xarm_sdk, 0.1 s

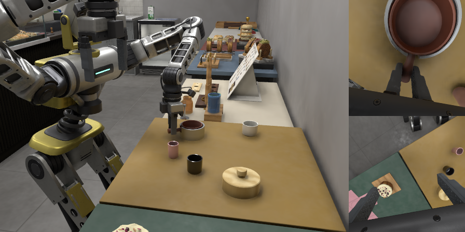R 340 -250 355, 0 0 -100, 0 100 0, 110. L 302 144 35, 0 0 -100, 72 -69 0, 18. Base. Camera 813 -820 530, -43 82 -37, 89 46 0
right.set_servo_cartesian([340.1, -250.3, 355.0, 179.8, 0.1, 179.9])
right.set_gripper_position(850)
left.set_servo_cartesian([302.4, 143.7, 35.4, -180.0, 0.3, 46.3])
left.set_gripper_position(138)
base.move(0.0, 0.0, 0.0)

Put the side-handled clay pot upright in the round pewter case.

right.set_servo_cartesian([339.9, -250.3, 354.9, 179.9, 0.1, 179.9])
left.set_servo_cartesian([302.4, 144.8, 33.1, -180.0, 0.1, 46.4])
left.set_gripper_position(254)
base.move(-0.3, 0.0, 0.0)
